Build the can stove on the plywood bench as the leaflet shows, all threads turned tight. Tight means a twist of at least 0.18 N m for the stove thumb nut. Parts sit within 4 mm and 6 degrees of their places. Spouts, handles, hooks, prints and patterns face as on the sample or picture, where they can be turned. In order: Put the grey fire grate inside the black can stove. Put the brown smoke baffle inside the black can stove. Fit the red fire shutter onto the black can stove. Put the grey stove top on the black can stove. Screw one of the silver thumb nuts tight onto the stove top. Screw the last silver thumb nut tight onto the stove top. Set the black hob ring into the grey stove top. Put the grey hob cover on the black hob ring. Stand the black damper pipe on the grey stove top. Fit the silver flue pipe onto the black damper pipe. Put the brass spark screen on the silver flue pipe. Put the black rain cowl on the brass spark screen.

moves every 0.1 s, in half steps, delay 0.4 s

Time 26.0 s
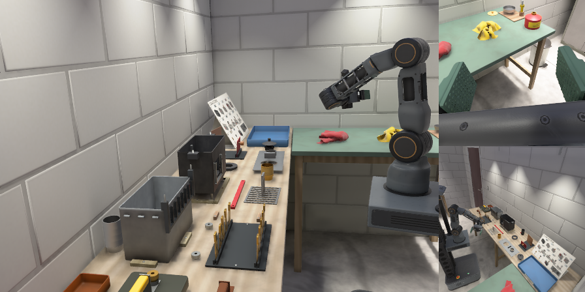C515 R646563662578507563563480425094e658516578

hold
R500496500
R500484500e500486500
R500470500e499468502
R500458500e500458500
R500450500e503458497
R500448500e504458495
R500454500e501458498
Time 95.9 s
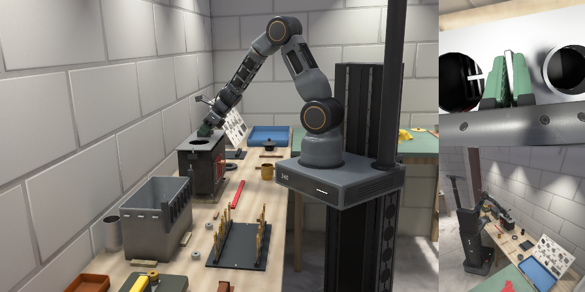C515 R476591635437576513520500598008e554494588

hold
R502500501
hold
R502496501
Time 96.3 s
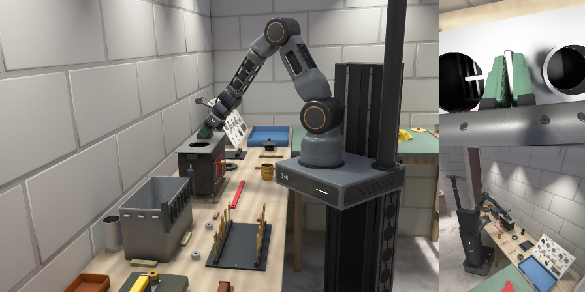C515 R476594635437576513520500598008e553495589

hold
hold
hold
hold
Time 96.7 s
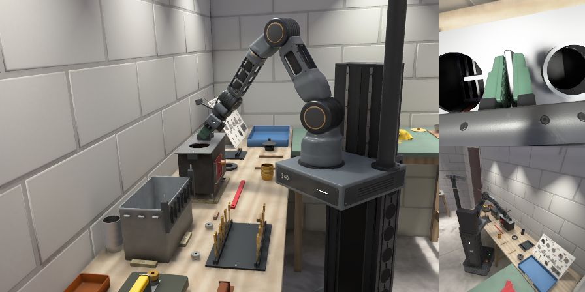C515 R476594635436576513520500598008e552495589

hold
R501498498500500500516
R501500498
hold
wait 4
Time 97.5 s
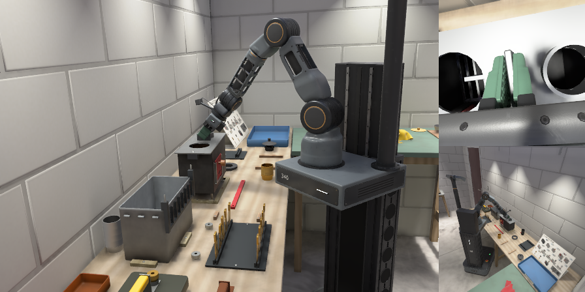C515 R476594634436576513520500598009e552495589

hold
R503490499
R507478498
R510464495497502501500
R510454489497506501516
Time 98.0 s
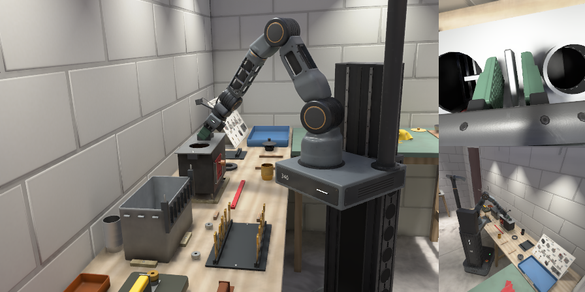C515 R476594634436576513520500598024e552495589

R504456472492514504500
R494466456488524504500
R491480448485528505500
R492490446485530507500
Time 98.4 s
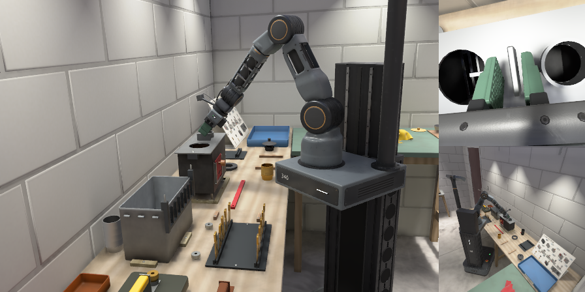C515 R478589634436576513521501598024e555493587

R496496446485532507500
R498498444483532505500
R502500446483532505500
R506502447483532505500
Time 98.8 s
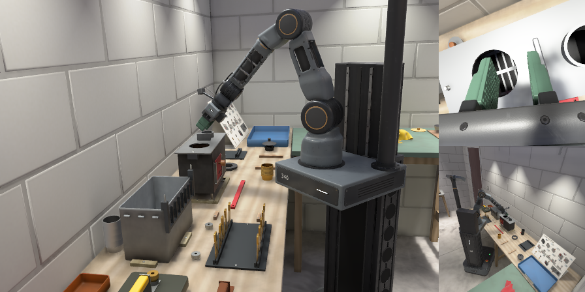C515 R477582624436575517537511592039e561489580

R507502445483530505500
R507504445484530503500
R510508442484532498500
R513510439482532496500
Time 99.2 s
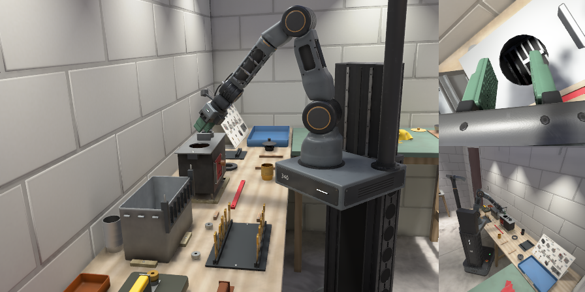C515 R477582613438575524558523578040e564488574

R514512435481530493500
R515516433482528490500
R516518431481526487500
R516518429479526486500
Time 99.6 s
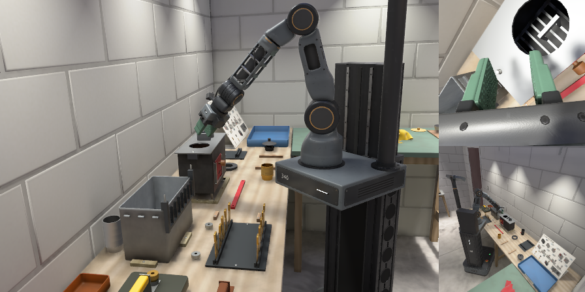C515 R478583600443577528574532560040e566487569

R513516428480526484500
R511516426481526483500
R506516422481524483500
R505516421479524482500
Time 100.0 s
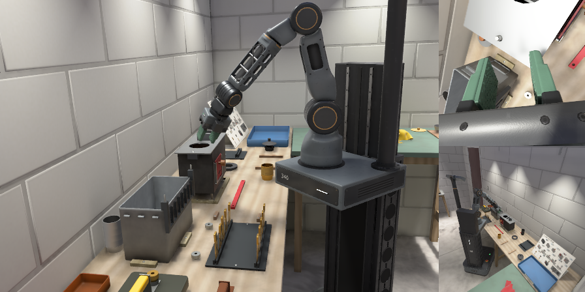C515 R482586586455585528587533538040e567487566

R502516422479524482500
R500516422479524482500
R498520421479524482500
R498528423481522483500
